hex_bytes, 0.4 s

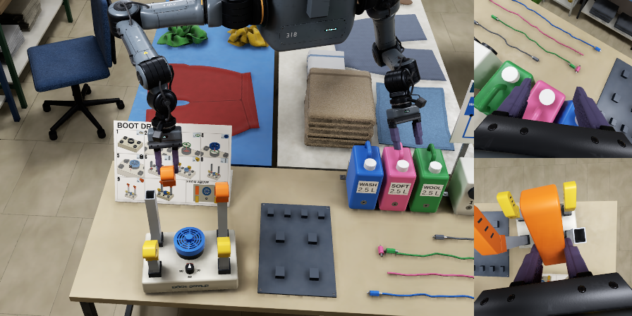R -199 1148 1146, 4 92 -38, -99 -1 -11, 37. L 565 1227 1344, 20 79 -58, -95 0 -32, 70. Base. Camera 2383, 0 69 72, 100 0 0

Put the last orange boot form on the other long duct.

82C8A08F57BA7F288CB63800800800800800800407800800800
